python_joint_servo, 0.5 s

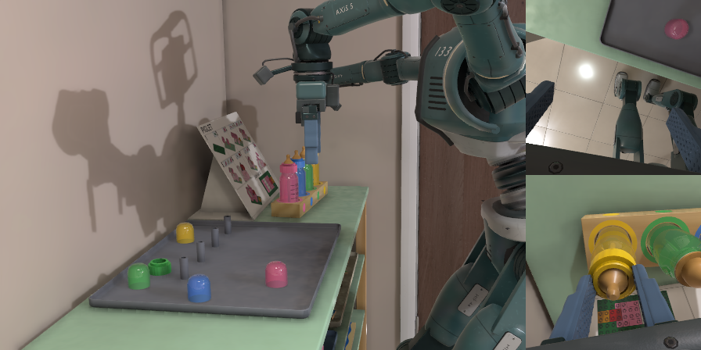R joints 91 71 -103 43 -81 82 -26, 420 -675 159, 1 0 -100, 4 100 0, 37. L joints -30 124 38 121 117 -78 48, 365 275 293, 0 0 -100, 0 -100 0, 110. Torso joints 389. Base. Camera 309 1414 468, 12 -97 -19, -99 -12 -3
right.servo_j([1.591, 1.245, -1.794, 0.757, -1.413, 1.428, -0.458])
right.gripper.move(0.037)
left.servo_j([-0.520, 2.162, 0.659, 2.118, 2.035, -1.359, 0.834])
left.gripper.move(0.110)
torso.move(0.389)
base.move(0.000, 0.000, 0.000)

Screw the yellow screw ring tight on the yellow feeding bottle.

right.servo_j([1.548, 1.241, -1.774, 0.743, -1.402, 1.405, 0.639])
right.gripper.move(0.027)
left.servo_j([-0.524, 2.173, 0.664, 2.112, 2.041, -1.358, 0.836])
